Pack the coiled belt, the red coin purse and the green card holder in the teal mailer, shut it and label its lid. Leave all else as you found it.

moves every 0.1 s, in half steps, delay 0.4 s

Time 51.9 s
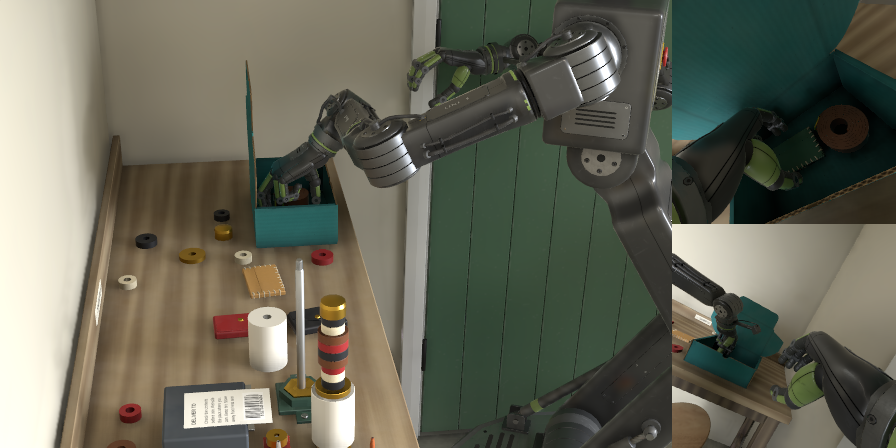C527 R545688762434569472429430493036t515521624i521573625m504572625r488573622l473575609e667690781 L479722710499600500599501512070t515496624i524411625m507411625r490460566l478461559e520667637

L535428468508522500500e494470432
L549454444513530502500e509482397
L553484427517532504500e527494375
L543506417515532505500
L531518412513534505500
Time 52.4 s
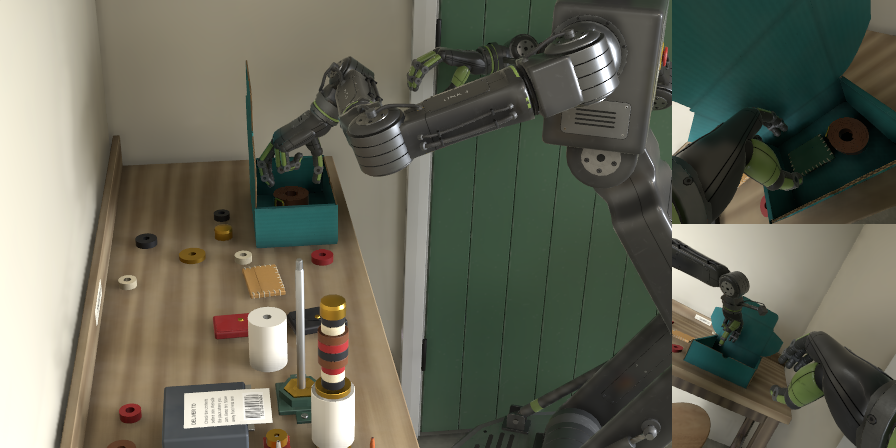C527 R545688763434569471429430494036t515521624i521573625m504572625r488573622l473575609e667690781 L483706707499600503600501504070t515496624i524411625m507411625r490460566l478461559e518659629

L515524413511536503500
L499526414510536505500
L487524415505536506500
L480522416503536506500
L470520417501536504500
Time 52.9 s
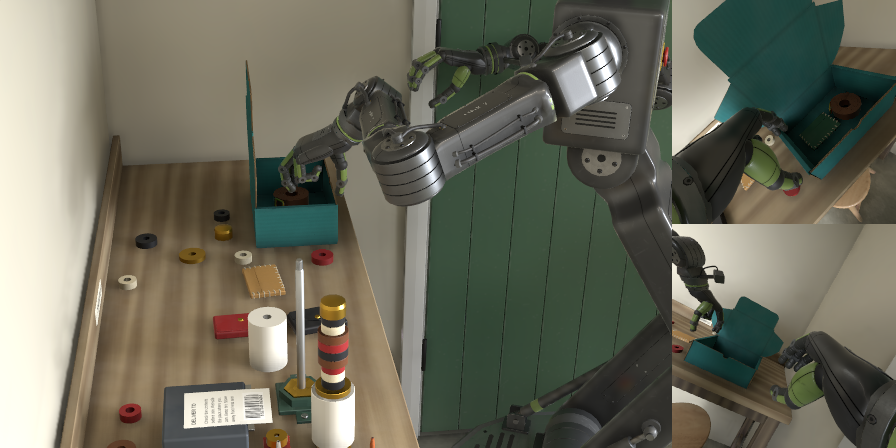C527 R545688762434569472429430493036t515521624i521573625m504572625r488573622l473575609e667690781 L492708684498599517595507470070t515496624i524411625m507411625r490460566l478461559e529657595

L464516419501536504500
L462510426500534506500e518458475
L465506435497530506500
L466504439496526504500
L467506441494528503500
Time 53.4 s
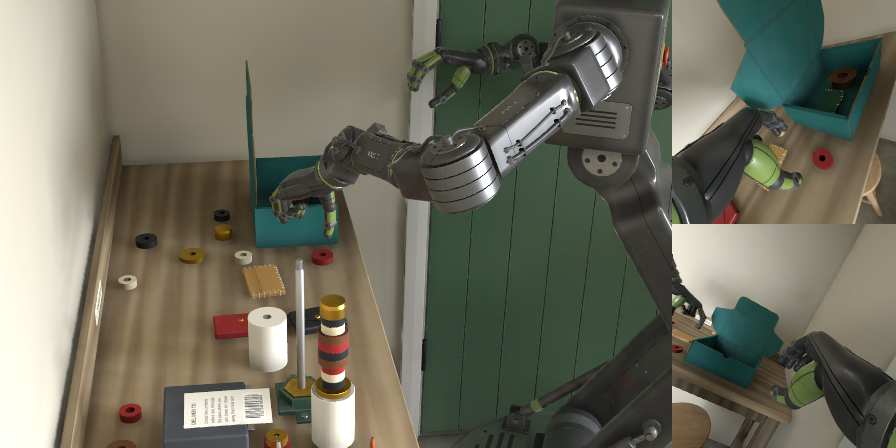C527 R545688762434569472429430493036t515521624i521573625m504572625r488573622l473575609e667690781 L485713664499598519582512444070t515496624i524411625m507411625r490460566l478461559e543648577

L466504439494530503500
L464502438493532501500
L463500433492534500500
L463500430490536501500
L466502431490536501500
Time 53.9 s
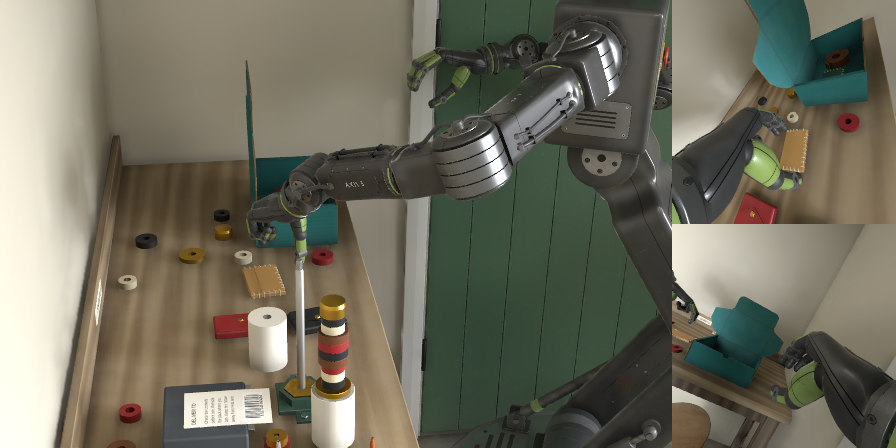C527 R545688762434569472429430493036t515521624i521573625m504572625r488573622l473575609e667690781 L474715644501599515562511422070t515496624i524411625m507411625r490460566l478461559e544644575

L472506434490534501500
L476510441492532500500
L482516451492530500500
L489522464492524500500
L494526476494518500500
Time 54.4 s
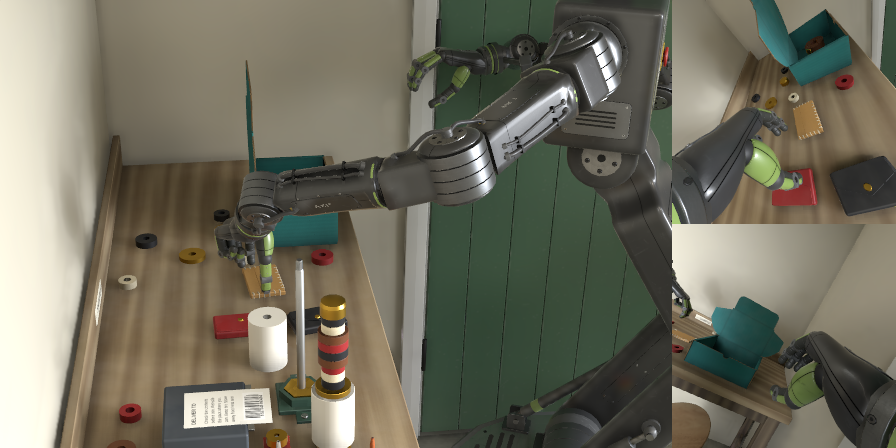C527 R545688762434569472429430493036t515521624i521573625m504572625r488573622l473575609e667690781 L465716626504600507534505406070t515496624i524411625m507411625r490460566l478461559e539648581

L498526486496514498500
L500518494497508500500
L501508499
L503500500
L503498500500500500500
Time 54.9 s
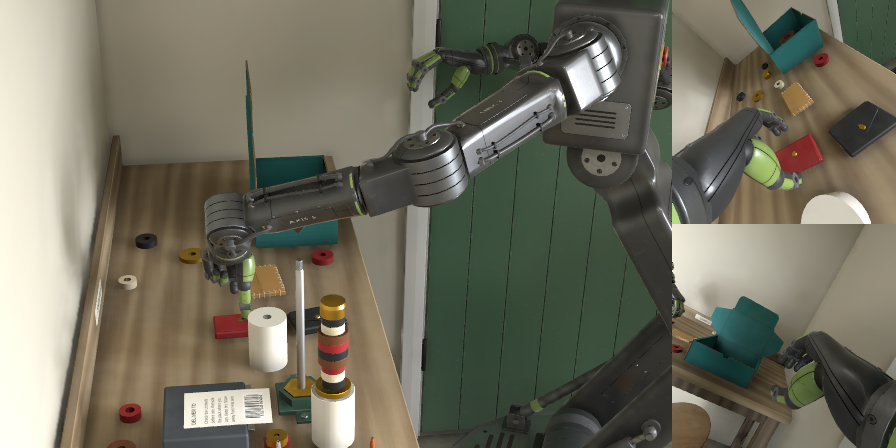C527 R545688762434569472429430493036t515521624i521573625m504572625r488573622l473575609e667690781 L462723618505600501516500401070t515496624i524411625m507411625r490460566l478461559e531653590

hold
hold
L503500503
L503504503
L500506503
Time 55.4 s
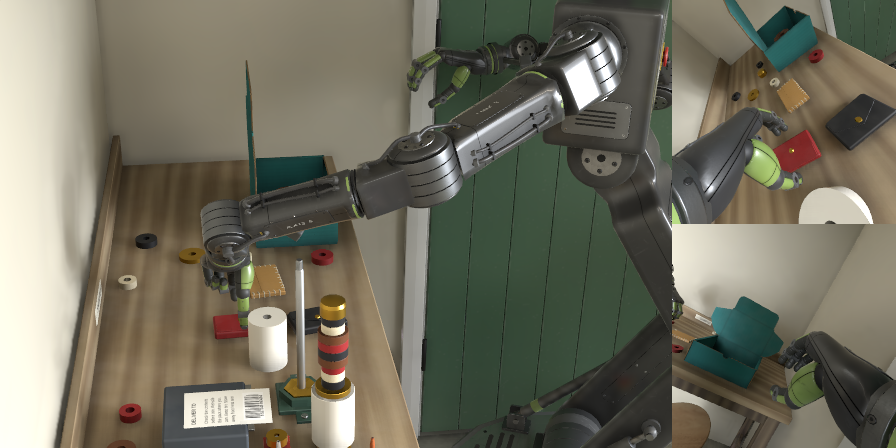C527 R545688762434569472429430493036t515521624i521573625m504572625r488573622l473575609e667690781 L462724618505600501516500401070t515496624i524411625m507411625r490460566l478461559e531654592

L499508501500498500500
L500508503
L500508503
L500506503
L500508503
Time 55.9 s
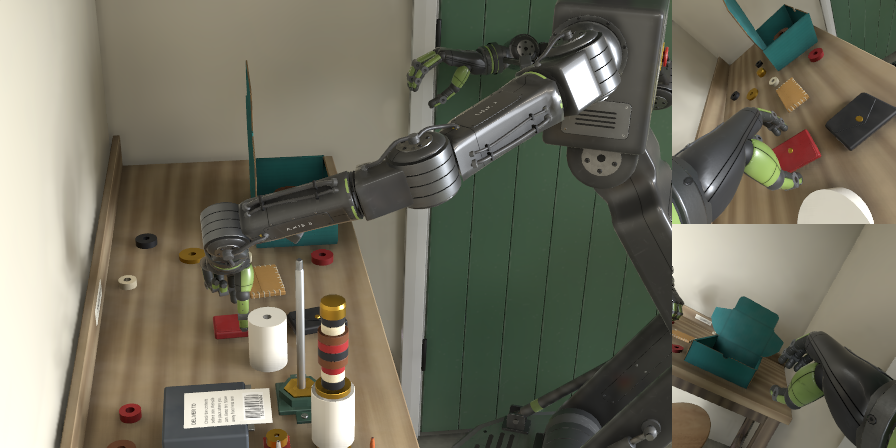C527 R545688762434569472429430493036t515521624i521573625m504572625r488573622l473575609e667690781 L462726619505600501517500401070t515496624i524411625m507411625r490460566l478461559e530655593

L500508500500498500500
L501508501
L501508501
L501508501
L503508500
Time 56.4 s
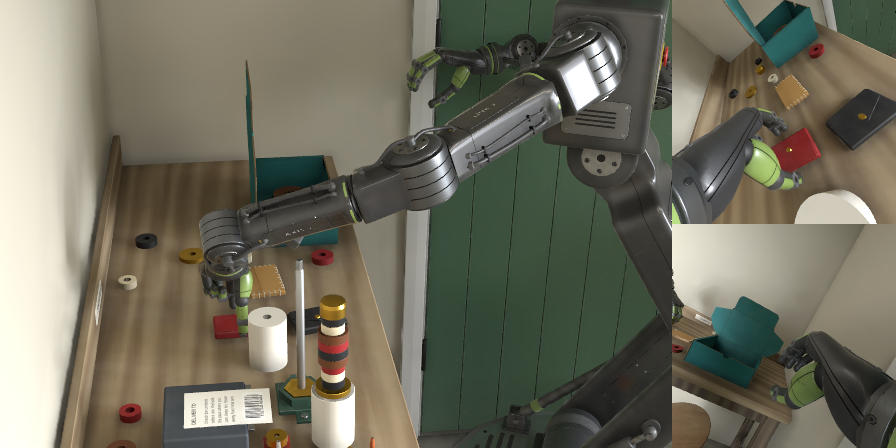C527 R545688762434569472429430493036t515521624i521573625m504572625r488573622l473575609e667690781 L461729619505600501518500402070t515496624i524411625m507411625r490460566l478461559e530657595

L503508500
L501508499
L503496500
hold
hold
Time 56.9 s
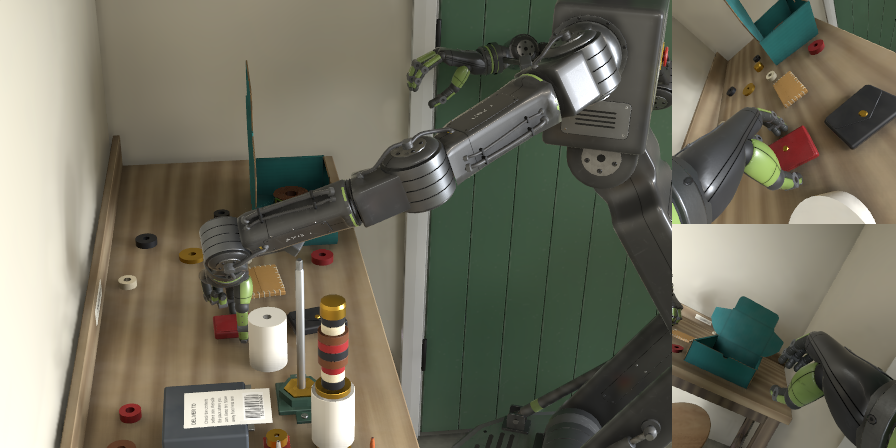C527 R545688762434569472429430493036t515521624i521573625m504572625r488573622l473575609e667690781 L461731619505600502518501402070t515496624i524411625m507411625r490460566l478461559e529658596

hold
hold
hold
L500498500t500495500i500505500m500505500
L500500500
Lt500495500i500505500
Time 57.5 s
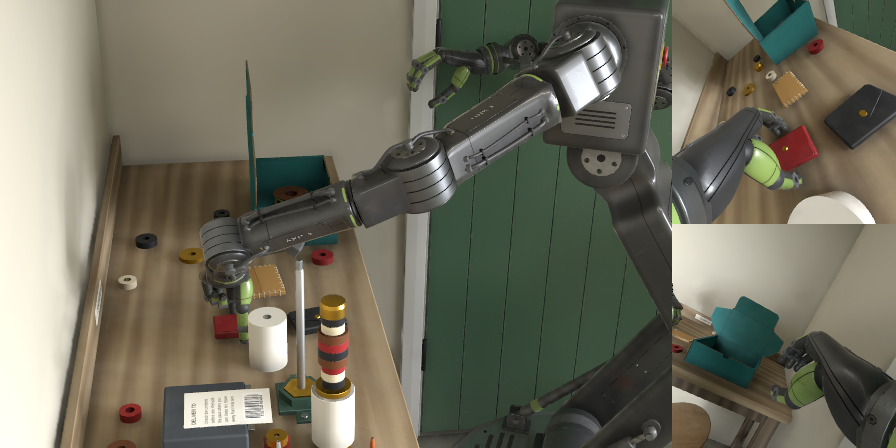C527 R545688762434569472429430493036t515521624i521573625m504572625r488573622l473575609e667690781 L461731619505600501518500402070t515496624i524411625m507411625r490460566l478461559e529658596

Lt500496500i500505500m500505500
Lt500496500i500505500m500505500
Lt500496500i500505500m500505500
Lt500496500i500505500m500505500
Lt500496500i500505500m500505500
Lt500501500i499500500m500505500
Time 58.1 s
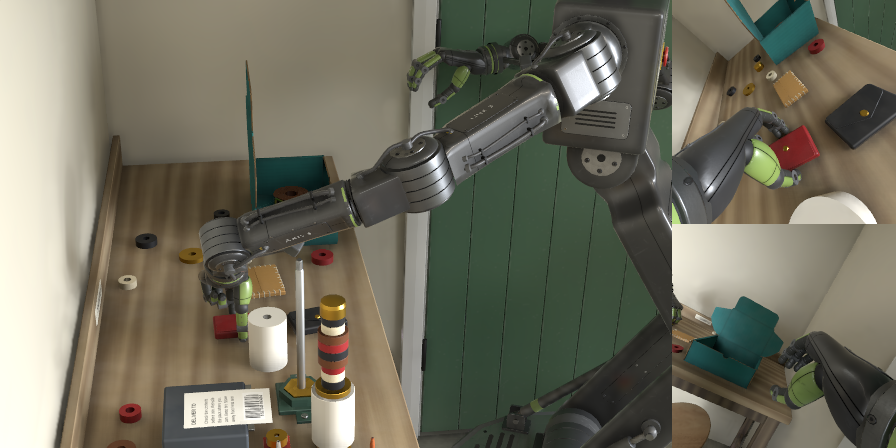C527 R545688762434569472429430493036t515521624i521573625m504572625r488573622l473575609e667690781 L461731619505600502518501402059t515490624i524417625m507415625r490460566l478461559e529658597

Li500499500m500505500
Lt501498500i500502500m499500500
Lt501491500i500505500m499502500r500499498l501500499
Lt501486499i499507499m499503499r500500497l501500497
Lt500486498m500505499
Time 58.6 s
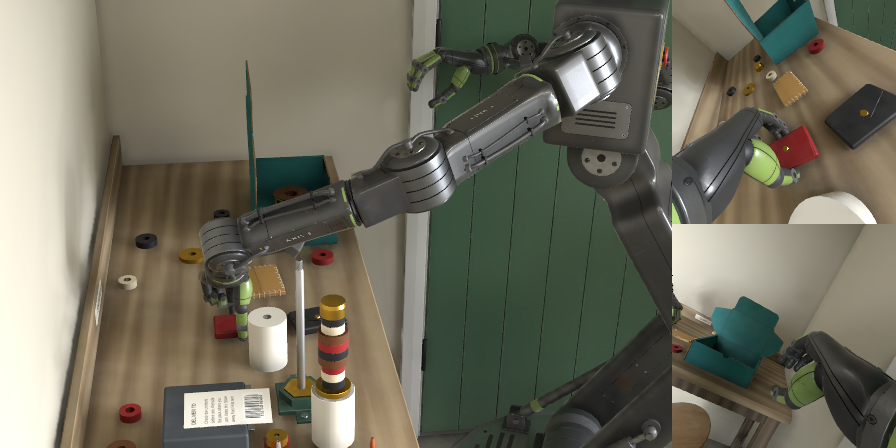C527 R545688762434569472429430493036t515521624i521573625m504572625r488573622l473575609e667690781 L461731619505600502518501402053t515489624i523421626m507421625r490460566l478461559e529658597

Li499508499m500506499r500500497
L503494500m500507499r500500497l501499497
L503486500
L501476501m500506499r500500497
L503464503499498501500t501488499i500507499m500505499r500500497l500500498
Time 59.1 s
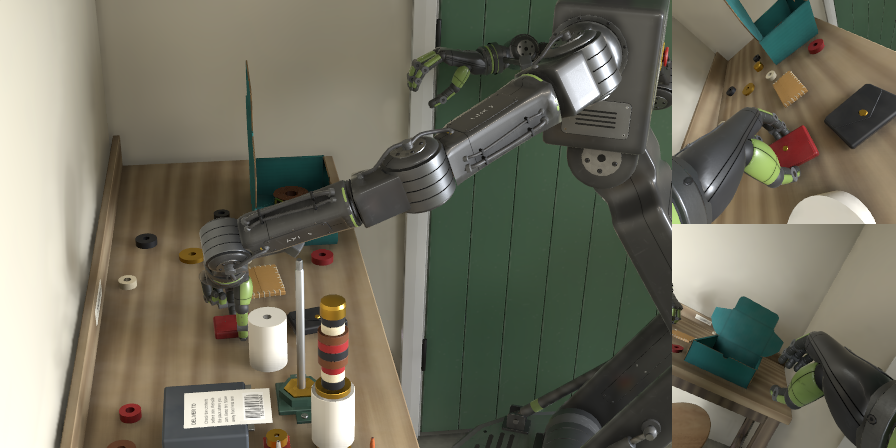C527 R545688762434569472429430493036t515521624i521573625m504572625r488573622l473575609e667690781 L461731619505600501518500402049t515485624i523422625m506421625r490460563l479461557e529658597

L511450512499488501500
L522436521500478500500
L534434537503470500500r500499498l500499499
L544444554501464501500
L552458574500462500500
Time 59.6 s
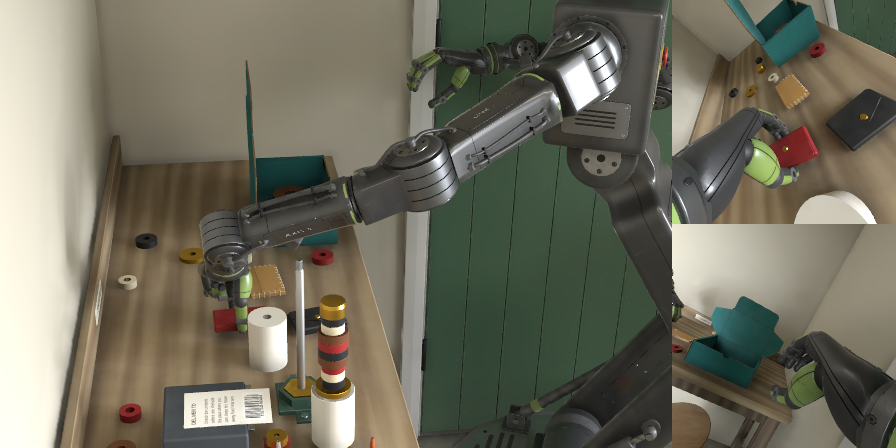C527 R545688762434569472429430493036t515521624i521573625m504572625r488573622l473575609e667690781 L462725620505600500521499402048t515486624i524423625m506423625r490460559l479460553e532654590

L553464587503462500500
L550470596503462500500r500499499l500499499e515474484
L547474598501464499500e502482496
L541474601503464497500e485494511
L538478604501462499500r499499499e472502523
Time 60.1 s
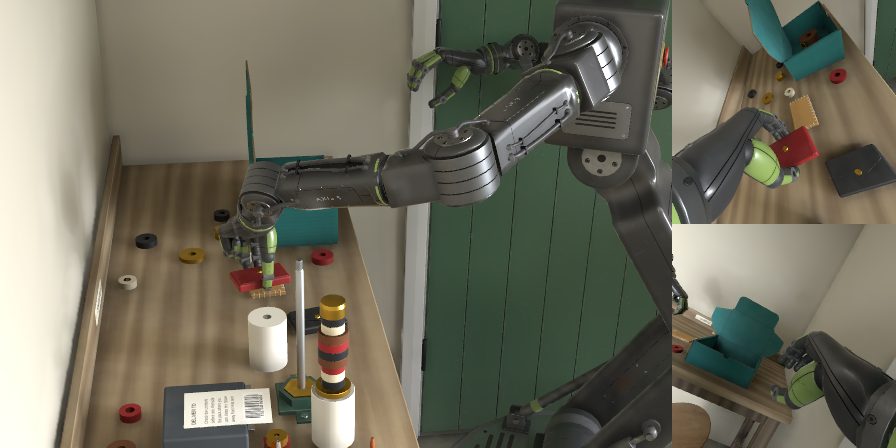C527 R545688762434569472429430493036t515521624i521573625m504572625r488573622l473575609e667690781 L472713632505600502548499412048t515486624i524423625m506423625r490459557l479459552e544645575

L532476606503462500500
L526478609503462500500
L521480608500460500500
L515482608500460500500
L511484607500460500500e435524598
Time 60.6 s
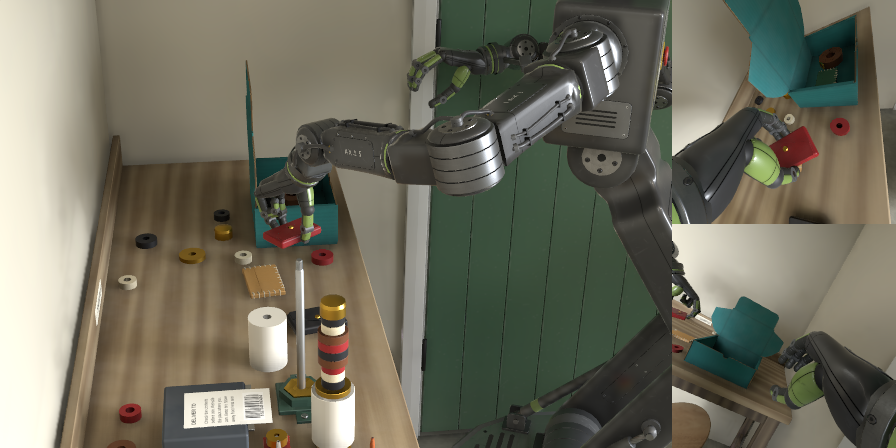C527 R545688762434569472429430493036t515521624i521573625m504572625r488573622l473575609e667689781 L483707659504600504574500433048t515486624i524423625m506423625r490458556l478458551e539643579

L505490604500460500500e439520611
L497494598500460500500e448520615
L492502589500462500500e461522617
L485514581500462500500e473522612
L477530570499462501500e484524607
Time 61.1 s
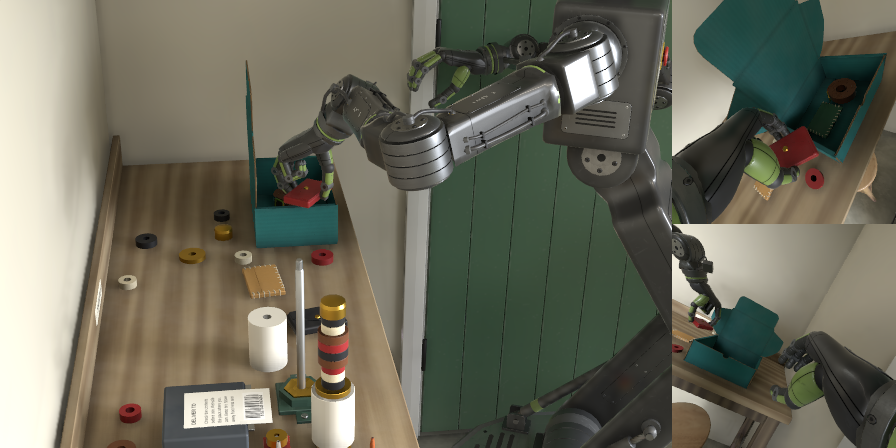C527 R545688762434569472429430493036t515521624i521573625m504572625r488573622l473575609e667690781 L488702690502600505594500467048t515486624i524423625m506423625r490458556l478458551e523650603

L471550551499464501500e496530590
L469572528499472501500e506536565
L474580510501482501500e510536540
L483574499501492501500
L492560494
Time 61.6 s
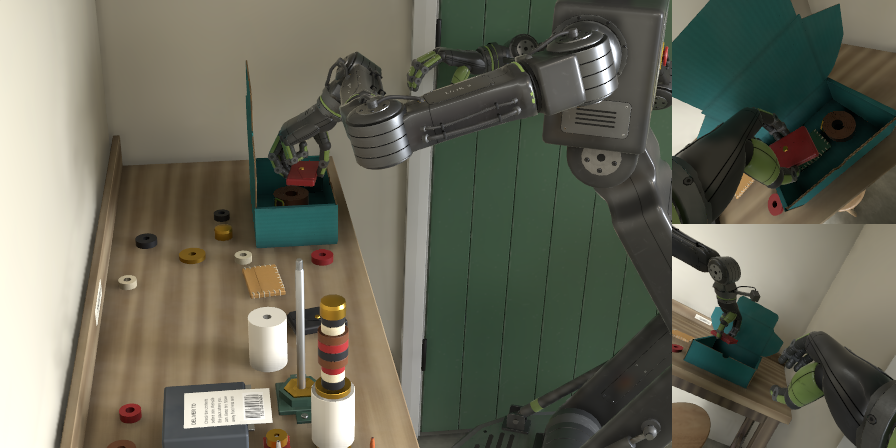C527 R545688762434569472429430493036t515521624i521573625m504572625r488573622l473575609e667690781 L483707710501600505600500498048t515486624i524423625m506423625r490458556l478458551e517657632

L497544494
L499528496t500493500i499504500m500503500
L500512497t500499500i500501500m500501500
Lt500502500i500498500m500498500
L501498499t500504500i500496500m500496500
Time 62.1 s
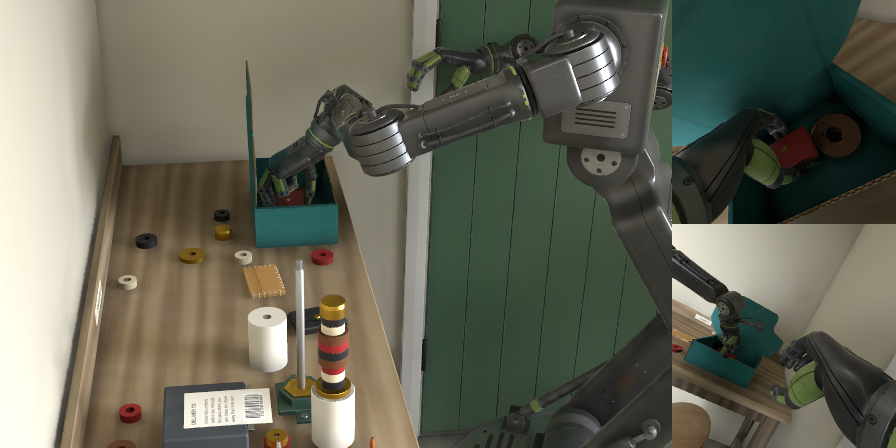C527 R545688762434569472429430493036t515521624i521573625m504572625r488573622l473575609e667690781 L478727712500600505600500510048t514486624i524424625m506423625r490458556l478458551e520665638

Lt500507500i500491500m500492500r500501502l500501501
Lt501506500i500492500m500493500r500501504l500501504
Lt501503500l500501503
Li500499500r500501506l501501505
Lt500499500l500500503
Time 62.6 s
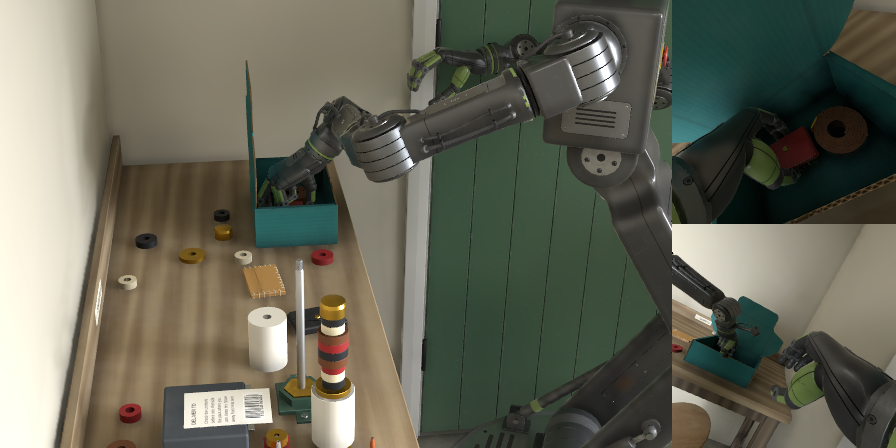C527 R545688762434569472429430493036t515521624i521573625m504572625r488573622l473575609e667690781 L478728712499600505600500510054t514489624i524420626m506420625r490458556l478458551e520666638

Lr500500504l500500503
Lm500498500r500500502l500500502
Lr500500502
Lr500500502
R496498496503502500500 L500494497l501500501
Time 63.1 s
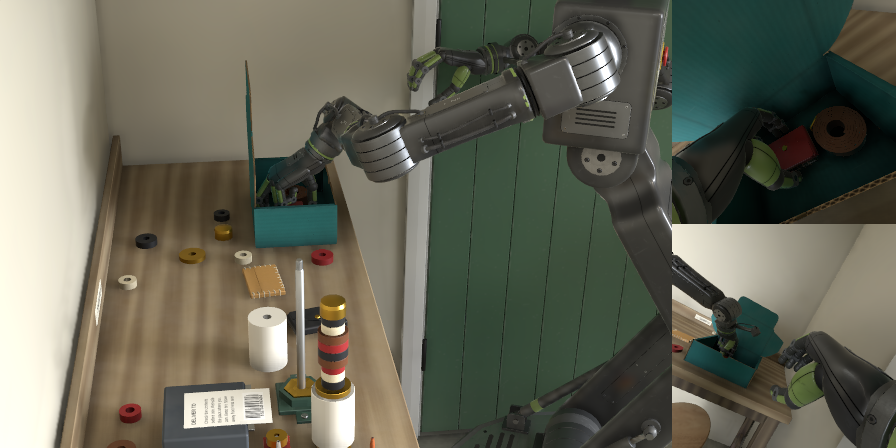C527 R545688762434569472429430493036t515521624i521573625m504572625r488573622l473575609e667690781 L478728712499600505600500510064t515493624i524414626m506414625r490460563l478460557e520666638

R486498494506504500500 L500488497
R468504489511510500500 L500474497l501501501
R444516481517516498500 L501460499
R428514469519522494500 L500444497m500501500
R425492460513524488500e370578394 L500430497e486464494
R434468460511522485500e362552418 L509420495506502500500t500489500i500510500m500510500
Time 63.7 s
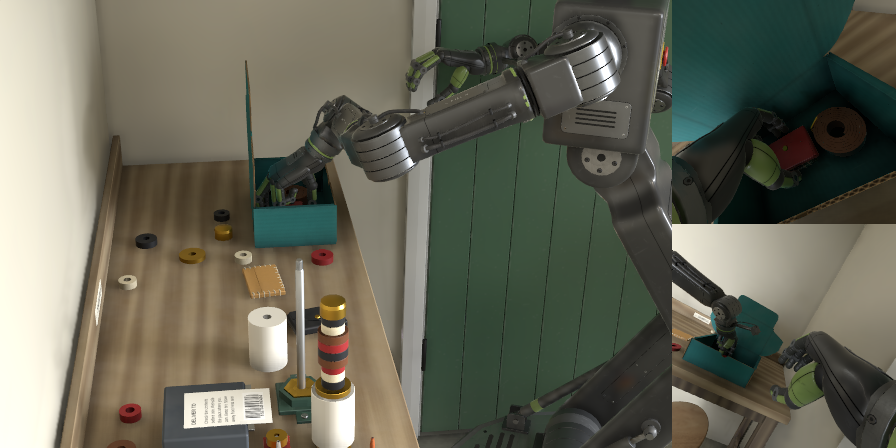C527 R542689762433570477429430493036t515521624i521573625m504572625r488573622l473575609e662695777 L478726712499600505600500509064t515493624i524414626m506413625r490460566l479460559e519665637

R448460469508518485500e377522469 L524420491517504501500t500488500i500511500m500512500
R463470477505514487500e406504504 L536428486527506503500t500489500i500511500m500512500
R478486485505512490500e442498510 L537438487532508503500t500499500i500501500m500501500
R490496493503508494500e470496506 L532442490534508501500t500494499i500503499m500502499r500500498l500500499
R496498498 L523438492534508501500t500501500i500502500m500501500r501500500l500500501
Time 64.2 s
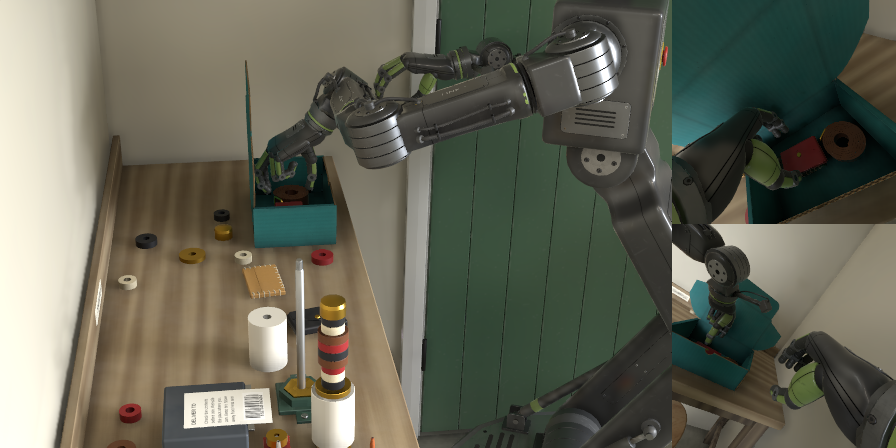C527 R524687754437578495422437498036t515521624i521573625m504572625r488573622l473575609e631711758 L479710712499600508600500509055t515488625i524419626m506418625r490460566l479461559e517657632

L517432498533508500500t500496499i500505499m500504499r500500499l500500499
L514426503530508500500t500499500i500501500m500502500r500500501l500500501
L517430506526506498500t500496500i500501500
L518442505521506499500t500500501i500499501m500500501
L518458505517504501500t500497500i500502500m500501500r500500499l501500500
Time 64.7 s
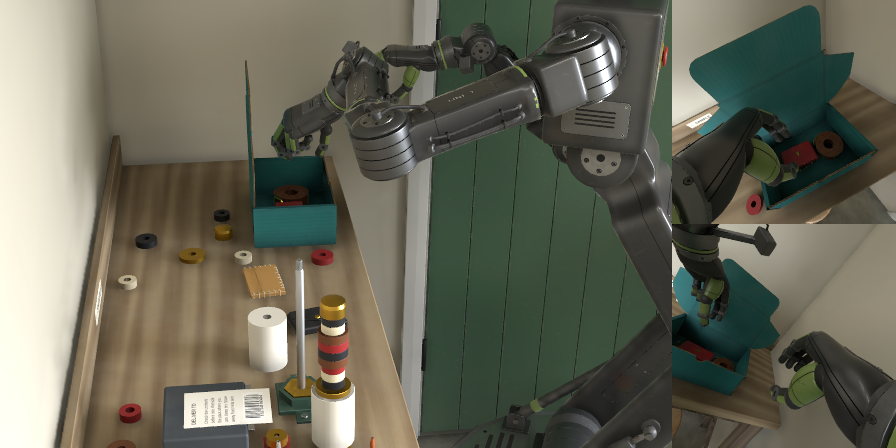C527 R520684751442582502418442502036t515521624i521573625m504572625r488573622l473575609e622711759 L487693710499593537600501502039t515480624i524427625m506426625r490460565l479461559e520655615

L513480502513502499500t500501500i500499500m500500501r499500500
L507494502507502499500r499500500
L504500502i500499500r500500501
Le499494499
hold
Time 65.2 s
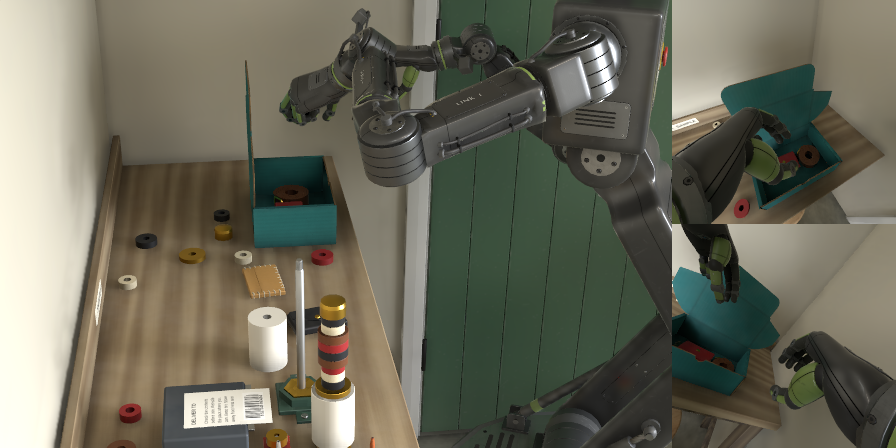C527 R520685751442582502418442502036t515521624i521573625m504572625r488573622l473575609e622711759 L491678712501583556600500497034t515477624i524429625m506428625r490460566l479461560e521654609

hold
hold
hold
hold
R504498499 L503498503
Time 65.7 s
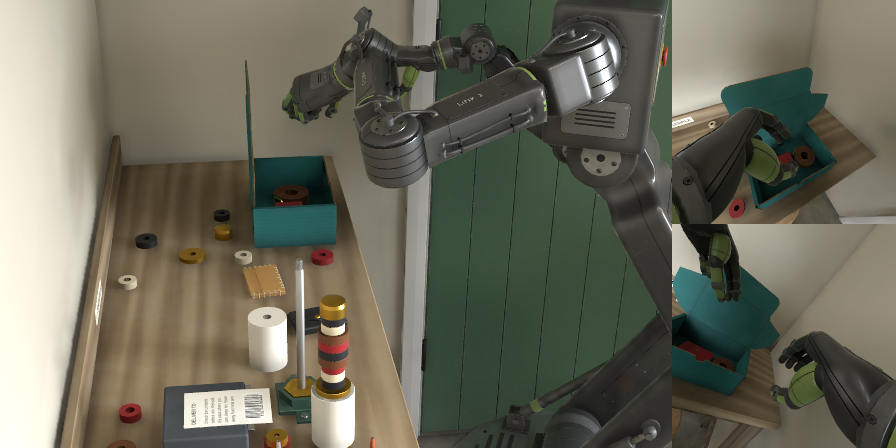C527 R520685751442582502418442502036t515521624i521573625m504572625r488573622l473575609e623710759 L491678712502582557600500496036t515479624i524428625m506427626r490460566l479461560e521654608

R506498500
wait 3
B500503503
B498514512
B496528524
L501498486503500500500 B494540535
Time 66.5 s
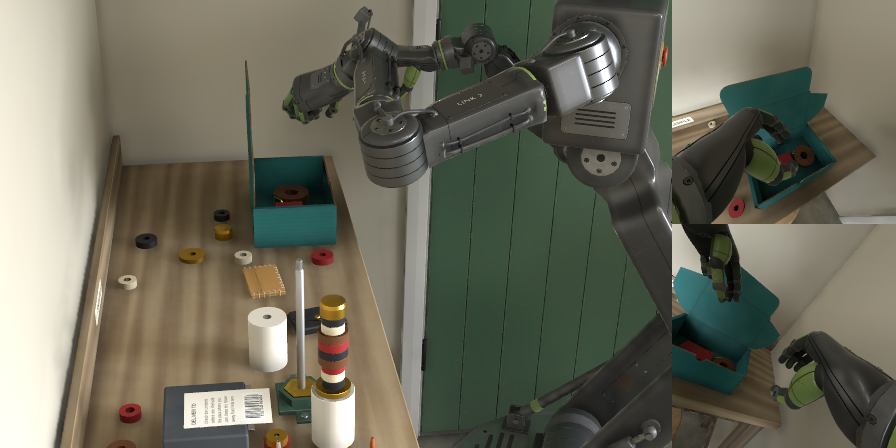C527 R520685751442582502418442502036t515521624i521573625m504572625r488573622l473575609e623710759 L491678713502582557600500496036t515479624i524428625m506427626r490460566l479461560e521654609

L499498482 B493545540
B493543537
B495533528
B497518516
hold
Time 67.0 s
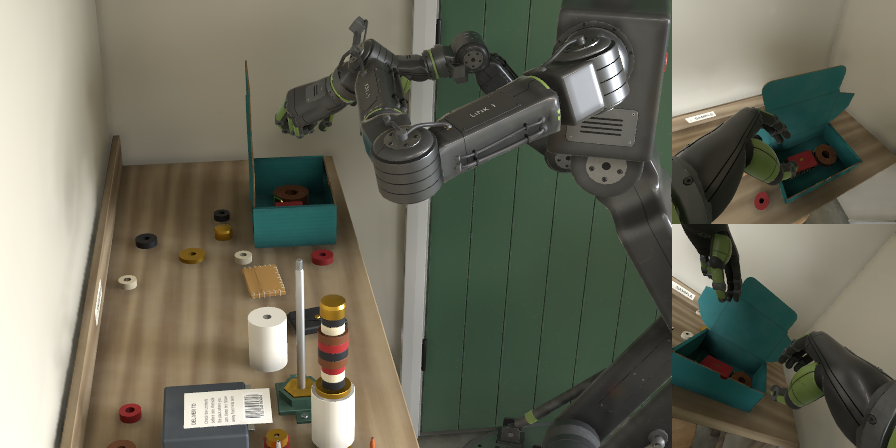C527 R511684721443582496419442493036t515521624i521573625m504572625r488573622l473575609e613711743 L486678680496582557600500507036t515479624i524428625m506427626r490460566l479461560e527654583

hold
hold
hold
hold
hold
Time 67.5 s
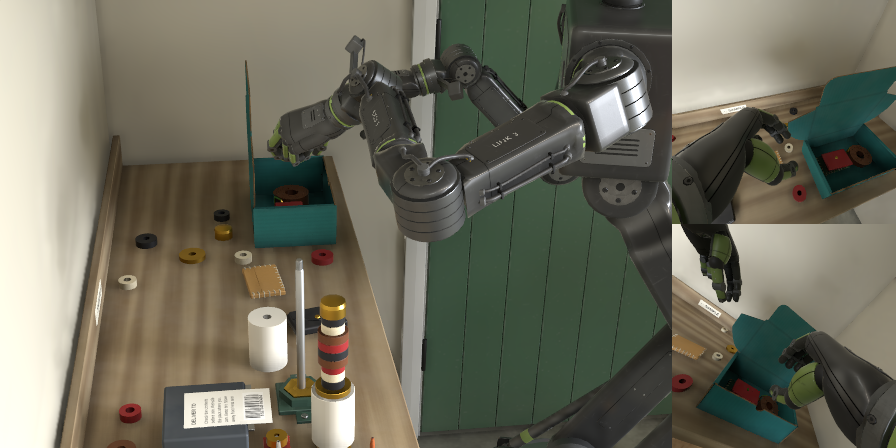C527 R509685713443582493419442490036t515521624i521573625m504572625r488573622l473575609e610710735 L486678671494582557599500511036t515479624i524428625m506427626r490460566l479461560e530654571

hold
hold
hold
hold
Lt500502501i500498501
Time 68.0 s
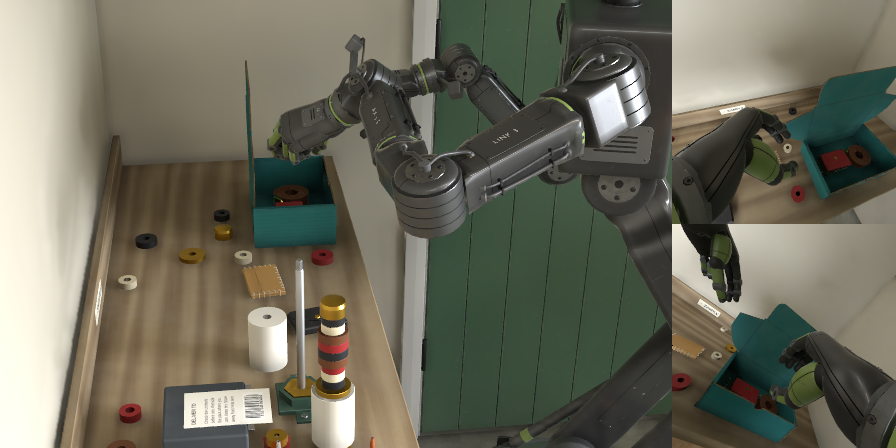C527 R508684711443582493419442490036t515521624i521573625m504572625r488573622l473575609e609710734 L486678668493582557599500511036t515479624i524428625m506427626r490460566l479461560e531654570

Lt500509502i499491502m500494501r500501505l500501501
Lt500517501i499479501m499483501r499497528l501504514
Lt500526499i498471498m498474500r497470551l499489539
Lt501522498i498478498m498479500r497441549l493456547
Li498489498m498485499r499442528l492434528
